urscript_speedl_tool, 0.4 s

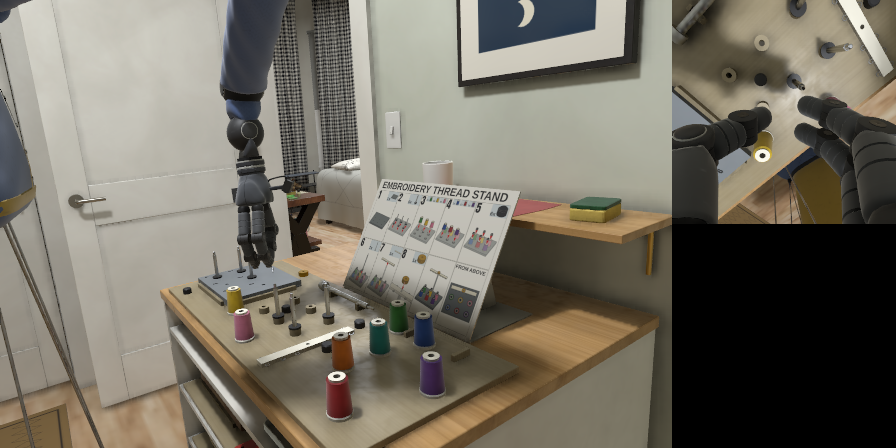R -175 269 971, 6 99 -11, -20 -9 -97, 24, tips 0 -24 176, 15 23 178, -15 22 178. Camera 422, -2 21 98, 100 8 0

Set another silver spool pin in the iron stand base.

speedl(in_tool([0.027, 0.040, 0.058, 0.00, 0.00, 0.00]), a=5)
rq_move(214)
set_thumb([0.000, 0.000, 0.000])
set_index([0.000, 0.000, 0.000])
set_middle([0.000, 0.000, 0.000])
